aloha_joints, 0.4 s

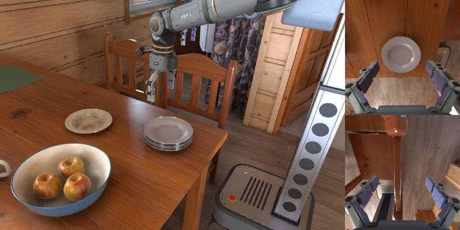R joints 49 0 47 0 -96 0, 641 -216 139, 0 0 -100, 0 -100 0, 106. L joints -24 89 105 82 -67 16, 390 463 164, 0 0 -100, 0 -100 0, 106. Torso joints 767. Camera -33 1162 574, 41 -76 -51, -86 -50 6
[-0.412, 1.547, 1.825, 1.438, -1.178, 0.276, 1.00, 0.855, 0.001, 0.815, 0.001, -1.668, 0.000, 1.00, 0.767]

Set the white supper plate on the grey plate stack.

[-0.399, 1.496, 1.835, 1.345, -1.188, 0.272, 0.62, 0.854, 0.000, 0.815, -0.001, -1.669, 0.000, 1.00, 0.768]
